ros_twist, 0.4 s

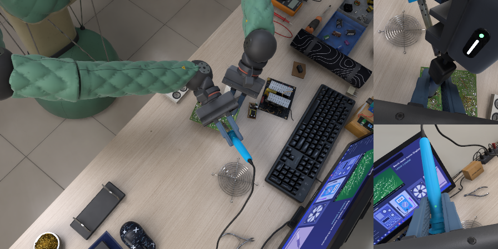R 1028 -16 213, 95 -27 -14, -30 -90 -30, 19. L 948 79 148, 18 -55 -82, -97 -26 -4, 18. Base. Camera 1111 -373 1036, -23 33 -92, 72 69 7

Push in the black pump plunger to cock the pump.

right_twist: {linear: {x: -0.003, y: 0.001, z: -0.004}, angular: {x: 0.00, y: 0.00, z: 0.00}}
right_gripper: {position: 0.001}
left_twist: {linear: {x: 0.000, y: -0.001, z: 0.000}, angular: {x: 0.00, y: 0.00, z: 0.00}}
left_gripper: {position: 0.000}
cmd_vel: {linear: {x: 0.000, y: 0.000}, angular: {z: 0.000}}
